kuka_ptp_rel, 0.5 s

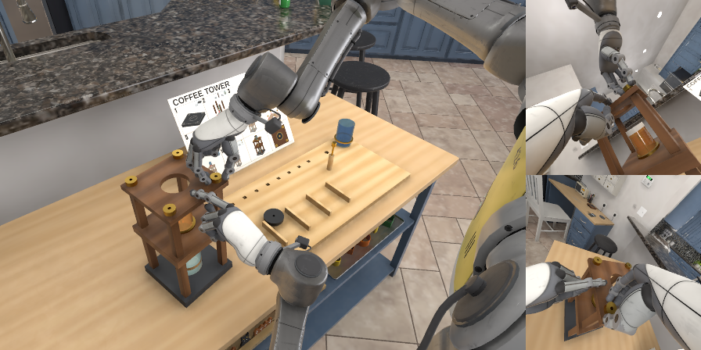R joints 95 45 -105 119 45 -41 75, 593 19 322, 1 -1 -100, 73 69 0, 22, tips 15 31 134, 26 68 135, 7 71 135, -11 44 71. L joints 18 29 -64 106 -71 -73 97, 568 89 251, 87 6 -49, -49 -4 -87, 0, tips 27 -85 102, 31 -119 131, 5 -44 70, -11 -40 63. Torso joints 861. Base. Camera 186 463 836, 42 -64 -65, -83 -56 2

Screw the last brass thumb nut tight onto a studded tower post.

R: PTP_REL {A1 -1.62, A2 -3.90, A3 3.44, A4 2.23, A5 -2.53, A6 -20.14, A7 22.34}
R: GRIP(0.0)
R: SET_thumb({thumb_x 2.1, thumb_y 26.5, thumb_z -10.9})
R: SET_index({index_x -2.3, index_y -12.7, index_z -5.1})
R: SET_middle({middle_x -0.9, middle_y -11.8, middle_z -5.5})
R: SET_ring({ring_x 0.0, ring_y -0.3, ring_z -2.7})
L: PTP_REL {A1 -0.04, A2 0.03, A3 -0.03, A4 -0.11, A5 -0.08, A6 0.02, A7 0.17}
SET_torso({t1 0.9})
